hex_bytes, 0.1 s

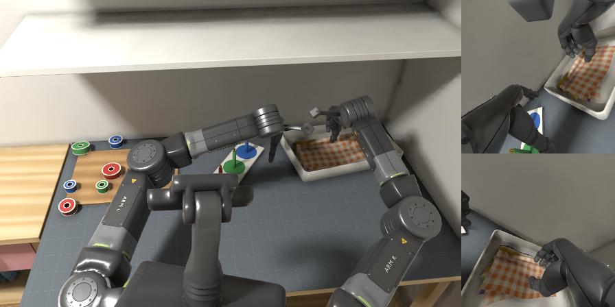R 320 742 922, 1 99 14, 5 -14 99, 30, tips 15 24 124, 21 69 125, 4 69 125, -13 70 122, -28 72 109. L 135 742 872, 3 99 14, -20 14 -97, 96, tips 15 12 123, 23 -104 125, 6 -106 126, -10 -40 69, -21 -38 64. Base. Camera 855, 0 67 74, 100 -1 0

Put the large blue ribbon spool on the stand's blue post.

8067FA7FB800800800AF58008008008008008008008008008008008008008008007EF80A7F98008008000008007E88078048288038018167FF8027F67E28037FA7E1800800800
